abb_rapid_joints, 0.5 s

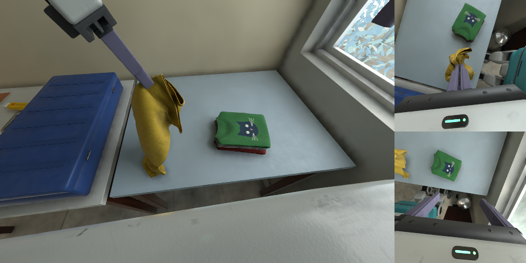R joints -1 135 26 89 -42 109 -162, 340 -378 1251, 0 0 -100, 0 -100 0, 128. L joints 127 37 -102 100 126 -77 -5, 432 72 1122, 6 -32 -94, -92 -39 7, 4. Torso joints 349. Base. Head -8 55. Camera 142 -10 1307, 57 -8 -82, -14 -99 0
T_ROB_R: MoveAbsJ [-0.7,135.2,26.4,88.5,-42.1,108.7,-161.6], vmax, fine, tool0;
T_ROB_R: g_MoveTo 128.0;
T_ROB_L: MoveAbsJ [127.0,36.5,-101.9,100.1,126.5,-77.2,-4.7], vmax, fine, tool0;
T_ROB_L: g_MoveTo 3.7;
Set_torso [348.7];
Set_base [0.0,0.0,0.0];
Set_head [-8.0,54.9];

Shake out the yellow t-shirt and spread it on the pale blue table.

T_ROB_R: MoveAbsJ [-0.7,135.2,26.4,88.7,-42.2,108.6,-161.6], vmax, fine, tool0;
T_ROB_L: MoveAbsJ [129.7,39.7,-92.7,91.0,134.6,-79.3,-16.5], vmax, fine, tool0;
T_ROB_L: g_MoveTo 3.2;
